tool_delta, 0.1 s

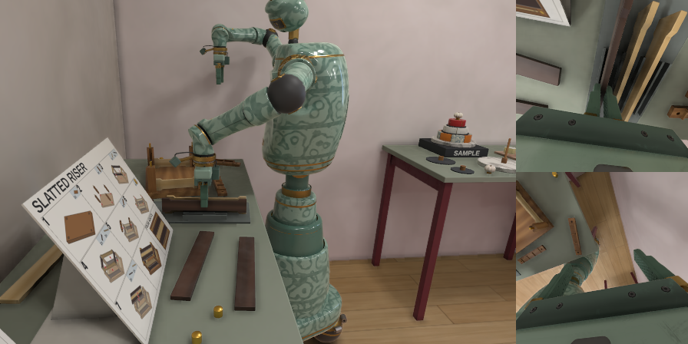R -179 113 1758, 0 100 1, 1 -1 100, 110. L -148 425 998, 0 100 0, -6 0 100, 8. Base. Camera 485, 1 31 95, 100 -4 0

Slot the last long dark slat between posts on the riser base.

R500500500 L504520460500500508493 B500500500
